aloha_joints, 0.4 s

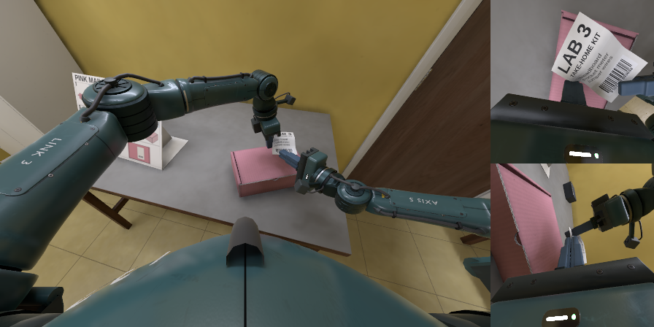R joints 56 64 -91 128 -38 -33 17, 466 -119 987, 80 57 -16, 17 3 99, 0. L joints 91 -1 -97 59 99 -73 -18, 540 -84 964, 5 -20 -98, -97 -23 0, 0. Torso joints 415. Base. Head 0 48. Camera 108 0 1341, 67 0 -74, 0 -100 0
[1.596, -0.019, -1.701, 1.021, 1.722, -1.276, -0.319, 0.00, 0.981, 1.121, -1.585, 2.242, -0.656, -0.570, 0.295, 0.00, 0.415, 0.000, 0.000, 0.000, 0.000, 0.836]

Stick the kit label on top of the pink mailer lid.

[1.597, -0.021, -1.698, 1.024, 1.724, -1.272, -0.317, 0.00, 0.866, 1.071, -1.562, 2.178, -0.826, -0.545, 0.377, 0.00, 0.415, 0.000, 0.000, 0.000, 0.000, 0.836]
